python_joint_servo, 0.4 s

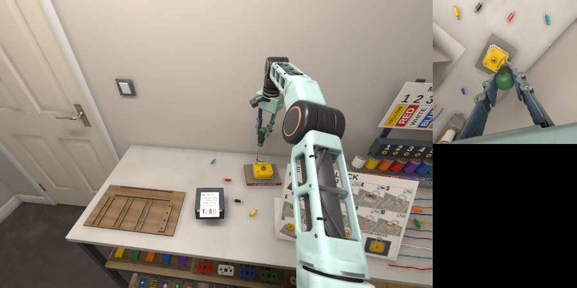R joints 2 61 16 35 -14 83 -138, 724 32 271, 5 1 -100, 58 82 3, 31. Torso joints 447. Base. Camera 5 146 774, 77 10 -63, 13 -99 0
arm.servo_j([0.042, 1.067, 0.286, 0.606, -0.247, 1.441, -2.407])
arm.gripper.move(0.031)
torso.move(0.447)
base.move(0.000, 0.000, 0.000)

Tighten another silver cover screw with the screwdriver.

arm.servo_j([0.045, 1.079, 0.298, 0.620, -0.260, 1.422, -2.498])
arm.gripper.move(0.000)
